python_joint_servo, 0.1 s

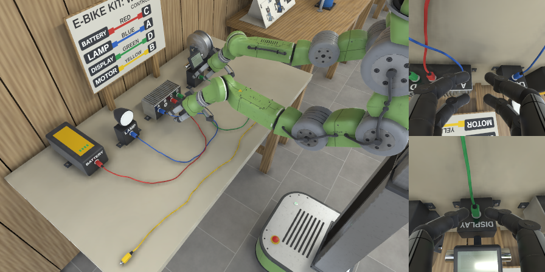R joints -16 18 38 32 4 -62 -53, 731 -61 935, 60 -1 -80, 2 100 0, 21, tips 18 -18 147, 18 19 146, -18 62 146, -18 -62 146. L joints -2 -16 59 51 0 -58 -60, 658 231 954, 70 18 -69, -16 98 9, 21, tips 18 18 147, 18 -18 146, -18 -18 146, -18 18 146. Torso joints 817. Base. Camera 104 797 1713, 39 -53 -75, -80 -59 0
right.servo_j([-0.271, 0.322, 0.658, 0.562, 0.076, -1.078, -0.916])
right.gripper.move(0.021)
right.move_thumb(0.018, -0.018, 0.147)
right.move_index(0.018, 0.019, 0.146)
right.move_middle(-0.018, 0.062, 0.146)
right.move_ring(-0.018, -0.062, 0.146)
left.servo_j([-0.030, -0.282, 1.029, 0.891, 0.003, -1.013, -1.054])
left.gripper.move(0.021)
left.move_thumb(0.018, 0.018, 0.147)
left.move_index(0.018, -0.018, 0.146)
left.move_middle(-0.018, -0.018, 0.146)
left.move_ring(-0.018, 0.018, 0.146)
torso.move(0.817)
base.move(0.000, 0.000, 0.000)

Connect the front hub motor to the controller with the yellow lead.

right.servo_j([-0.334, 0.196, 0.768, 0.635, -0.009, -1.212, -0.660])
right.move_thumb(0.019, -0.018, 0.147)
right.move_middle(-0.018, 0.050, 0.146)
right.move_ring(-0.018, -0.049, 0.146)
left.servo_j([0.037, -0.337, 1.040, 0.930, -0.058, -1.032, -0.941])
left.gripper.move(0.020)
left.move_index(0.018, -0.019, 0.146)
left.move_ring(-0.018, 0.019, 0.146)
